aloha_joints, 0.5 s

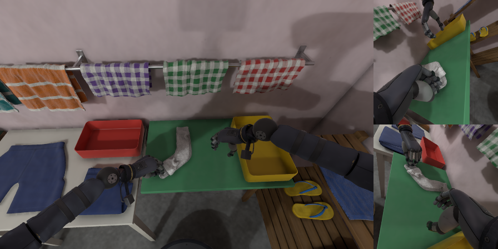R joints 48 50 -72 101 69 -44 -12, 496 -149 923, -1 0 -100, 54 84 0, 47, tips 15 16 125, 21 78 125, 4 78 125, -12 78 122, -28 81 109. L joints 6 40 -40 97 73 -26 -46, 441 122 832, 20 -28 -94, -55 76 -34, 0, tips 17 -46 121, 26 -57 125, 4 -53 124, -12 -50 122, -28 -52 109. Torso joints 827. Base. Head 0 50. Camera 126 0 1534, 64 0 -77, 0 -100 0
[0.096, 0.705, -0.697, 1.698, 1.278, -0.446, -0.801, 0.00, 0.017, -0.046, 0.121, 0.026, -0.057, 0.125, 0.004, -0.053, 0.124, -0.012, -0.050, 0.122, -0.028, -0.052, 0.109, 0.837, 0.866, -1.256, 1.759, 1.202, -0.767, -0.207, 0.49, 0.015, 0.016, 0.125, 0.021, 0.078, 0.125, 0.004, 0.078, 0.125, -0.012, 0.078, 0.122, -0.028, 0.081, 0.109, 0.827, 0.000, 0.000, 0.000, 0.000, 0.874]

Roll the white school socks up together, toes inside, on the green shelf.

[0.165, 0.656, -0.686, 1.774, 0.912, -0.735, -0.433, 0.01, 0.019, -0.070, 0.107, 0.020, -0.037, 0.116, 0.004, -0.046, 0.120, -0.012, -0.051, 0.122, -0.028, -0.052, 0.109, 0.837, 0.866, -1.256, 1.759, 1.202, -0.767, -0.207, 0.49, 0.015, 0.016, 0.125, 0.021, 0.078, 0.125, 0.004, 0.079, 0.125, -0.012, 0.079, 0.122, -0.028, 0.080, 0.109, 0.827, 0.000, 0.000, 0.000, 0.002, 0.874]
